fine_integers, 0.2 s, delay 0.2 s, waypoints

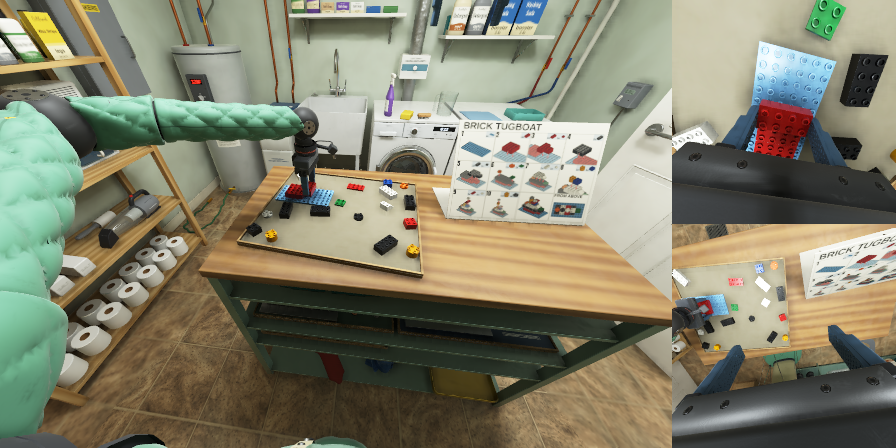R 788 -208 487, 0 0 -100, 0 -100 0, 110. L 818 154 56, 0 0 -100, -99 14 0, 62. Camera 149 7 469, 75 6 -65, 8 -100 0
78786,-20824,48723,31401,-5,-39,11000,81843,15381,5639,20650,-23670,-33,6240

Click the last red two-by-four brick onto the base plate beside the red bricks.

78729,-20781,48756,31402,-4,-21,11000,81827,15604,4290,20650,-23665,-14,5256
